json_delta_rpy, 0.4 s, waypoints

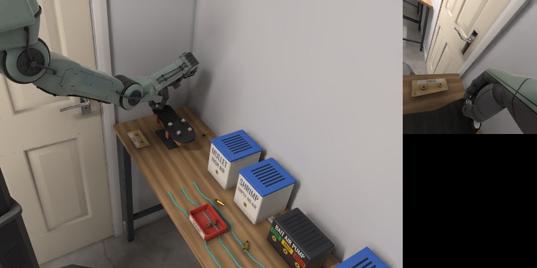R 687 102 120, 0 0 -100, -34 94 0, 13, tips 20 39 149, 31 70 150, 8 73 150, -13 48 79. Base. Camera -297 -788 1014, 66 43 -62, 60 -79 9

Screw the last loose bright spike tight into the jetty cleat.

{"arm": {"position": {"x": -0.2, "y": -0.6, "z": -0.6}, "rotation": {"roll": -0.1, "pitch": 0.0, "yaw": -16.7}, "grip": 0.00, "thumb": {"thumb_x": 1.0, "thumb_y": 8.2, "thumb_z": -2.5}, "index": {"index_x": -1.0, "index_y": -2.4, "index_z": -1.6}, "middle": {"middle_x": 0.1, "middle_y": -4.2, "middle_z": -1.4}, "ring": {"ring_x": 0.0, "ring_y": 0.3, "ring_z": -4.7}}}
